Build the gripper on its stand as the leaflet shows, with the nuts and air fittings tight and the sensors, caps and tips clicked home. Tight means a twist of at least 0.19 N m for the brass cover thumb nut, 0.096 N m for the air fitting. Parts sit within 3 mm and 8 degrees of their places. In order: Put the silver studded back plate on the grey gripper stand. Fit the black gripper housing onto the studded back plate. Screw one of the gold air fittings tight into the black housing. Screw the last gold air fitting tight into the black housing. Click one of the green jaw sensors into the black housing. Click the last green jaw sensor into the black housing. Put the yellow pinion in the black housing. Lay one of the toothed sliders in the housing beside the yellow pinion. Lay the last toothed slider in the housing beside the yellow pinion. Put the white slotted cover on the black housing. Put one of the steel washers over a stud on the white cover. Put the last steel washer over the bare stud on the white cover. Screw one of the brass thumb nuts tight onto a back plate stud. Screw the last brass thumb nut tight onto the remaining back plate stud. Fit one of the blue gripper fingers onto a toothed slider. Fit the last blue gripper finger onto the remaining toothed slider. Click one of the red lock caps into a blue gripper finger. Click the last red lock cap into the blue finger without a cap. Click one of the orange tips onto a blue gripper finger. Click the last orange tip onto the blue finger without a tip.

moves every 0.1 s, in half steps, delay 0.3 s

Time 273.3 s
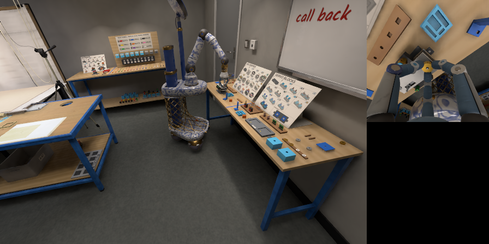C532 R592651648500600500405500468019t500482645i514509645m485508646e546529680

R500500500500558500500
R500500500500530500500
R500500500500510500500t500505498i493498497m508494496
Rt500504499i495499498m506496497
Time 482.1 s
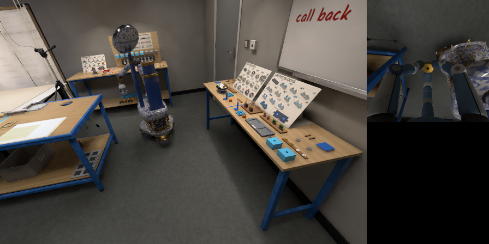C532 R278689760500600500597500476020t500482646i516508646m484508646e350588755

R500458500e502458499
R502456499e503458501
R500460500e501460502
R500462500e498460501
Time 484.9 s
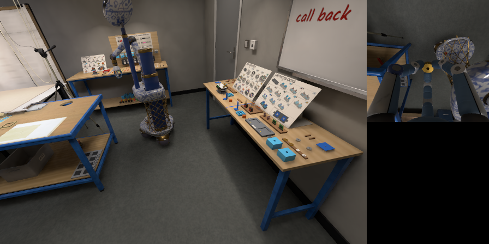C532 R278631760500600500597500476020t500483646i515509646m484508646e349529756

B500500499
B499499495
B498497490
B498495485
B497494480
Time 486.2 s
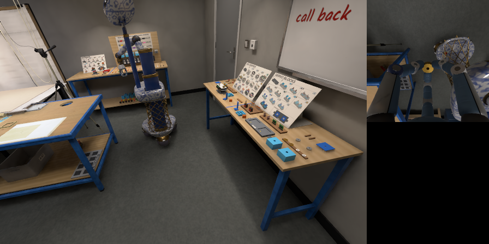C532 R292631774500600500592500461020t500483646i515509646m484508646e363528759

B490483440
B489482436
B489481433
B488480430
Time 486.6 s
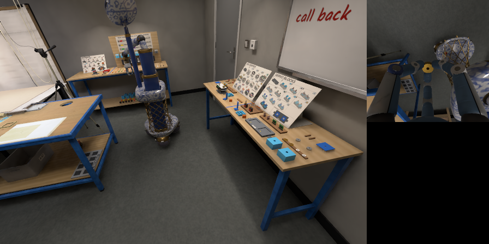C532 R310631786500600500585500447020t500483646i515509646m484508646e377528760

B487480427
B487479425
B487479422
Ri494495497m507497497 B486478420
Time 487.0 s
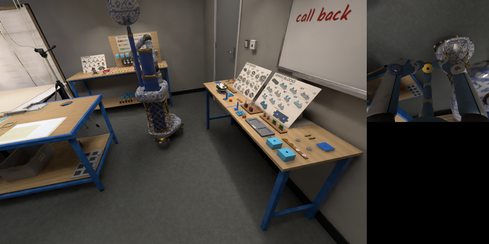C532 R335631798500600500572500431020t500483646i515509646m484508646e395528759

B485477419
B485477418
B486477416
B486477415
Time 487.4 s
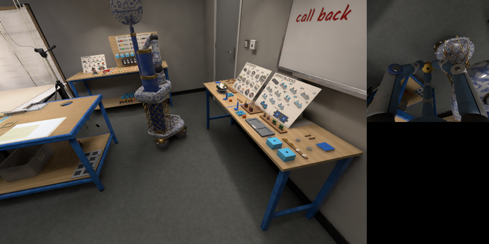C532 R366631804500600500554500416020t500483646i515509646m484508646e415528752

B485476415
Ri493497497m506495497 B485476415
B485477415
B485477415
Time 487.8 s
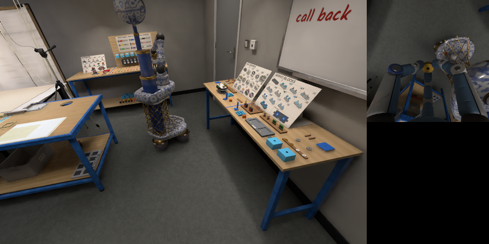C532 R401631803500600500531500405020t500483646i516508646m485509646e435528740

B485476416
B485477417
B486478418
B486478420
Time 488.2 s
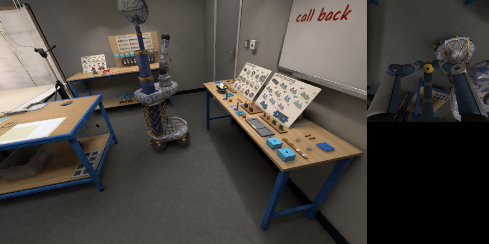C532 R434631792500600500505500400020t500483646i516509646m484509646e451528723

B486478422
B487478424
B488480427
B488481429
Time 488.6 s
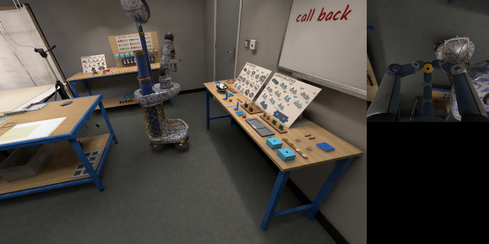C532 R463631775500600500480500402020t500483646i516509646m484509646e462528703

B488481432
B489481436
B490483440
B490484443
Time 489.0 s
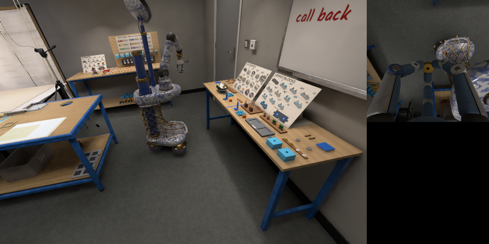C532 R484631753500600500458500409020t500483646i516509646m484509646e467528683

B491485446
B492486451
B493487455
B493489460
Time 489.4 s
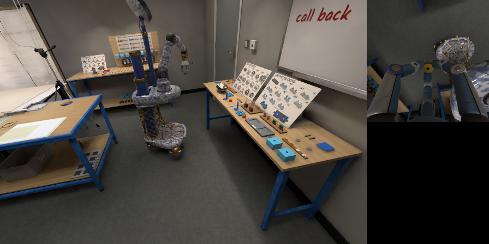C532 R498631731500600500442500419020t500483646i516509646m484509646e468528666

B494490465
B495491469
B496492473
B496494478
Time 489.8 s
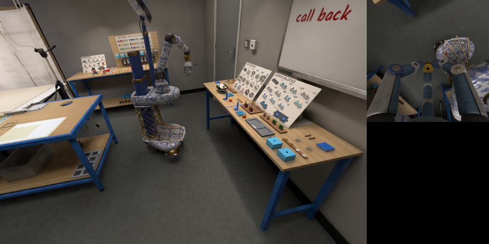C532 R505631713500600500431500428020t500483646i516509646m484509646e466528653

B497496484
B498497489
B499498494
B501499498
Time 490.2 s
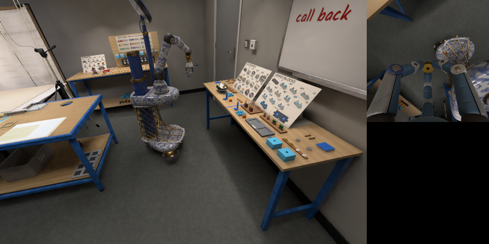C532 R508631703500600500425500434020t500483646i516509646m484509646e464528646

B505500500
B511499500
B517498500
B522498501
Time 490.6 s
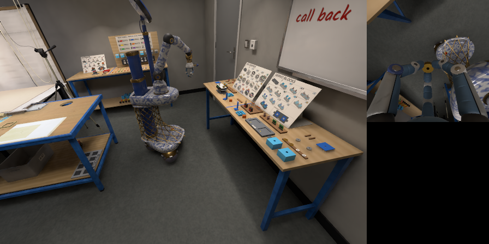C532 R509630700500600500424500435020t500483646i516509646m484509646e464528644

B527498501
B532497500
B536497500
B540497500
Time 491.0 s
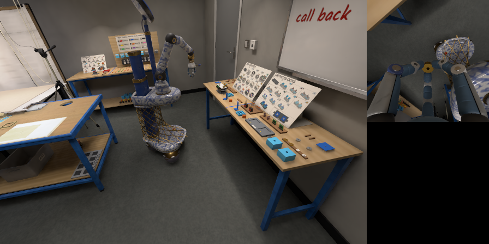C532 R516630698500600500424500435020t500483646i516509646m484509646e471528642

B543496500
B545495500
B547495500
B549496500
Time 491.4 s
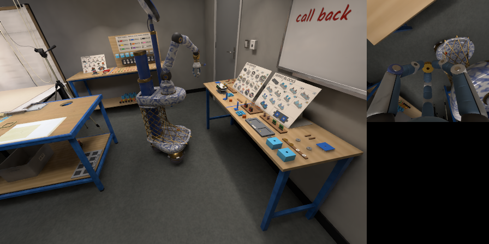C532 R531631693500600500424500435020t500483646i516509646m484509646e486528637

B549496500
B548496500
B546496500
B544496500
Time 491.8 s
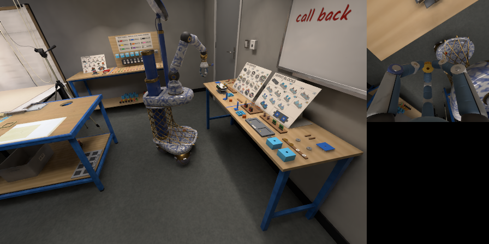C532 R550631687500600500424500435020t500483646i516509646m484509646e505528631

B542496500
B539496500
B534496500
B530497500
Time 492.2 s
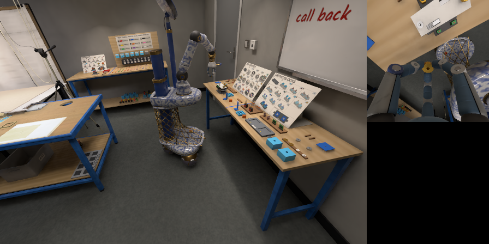C532 R570631681500600500424500435020t500483646i516509646m484509646e525528625

B525498500
B519498500
B514499500
B508500500
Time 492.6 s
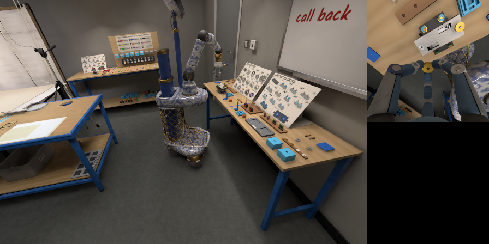C532 R585630676500600500424500435020t500483646i516509646m484509646e540528620

hold
hold
hold
hold
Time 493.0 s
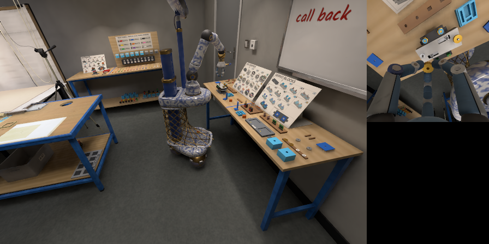C532 R591631674500600500424500435020t500483646i516509646m484509646e546528618

R499512506500496500500
R496528512500494500500
R493544519499490498500
R490554522499486498500
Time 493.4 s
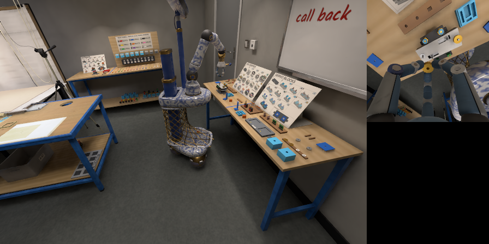C532 R591631674500600500424500435020t500483646i516509646m484509646e546528618

R492546521501488497500
R497530514502494499500
R497514507500498500500
R499504503
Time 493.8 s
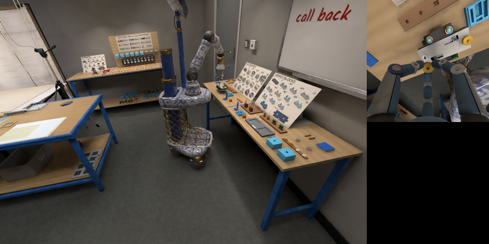C532 R589640678500600499429499430020t500483646i515509646m484508646e552532621

hold
hold
hold
hold
